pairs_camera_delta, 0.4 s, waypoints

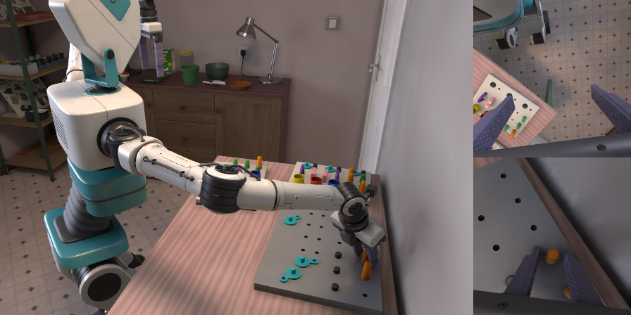R 353 269 1045, 38 67 64, 57 37 -73, 40. L -304 -318 1392, 0 89 45, -56 -37 74, 128. Camera 1555, 0 -89 -45

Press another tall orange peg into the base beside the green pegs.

R: position x=+0 y=+2 z=+1 rotation rx=+0.0 ry=+0.0 rz=-0.1 grip=-40 | L: position x=+0 y=+0 z=+0 rotation rx=+0.0 ry=-0.1 rz=+0.0
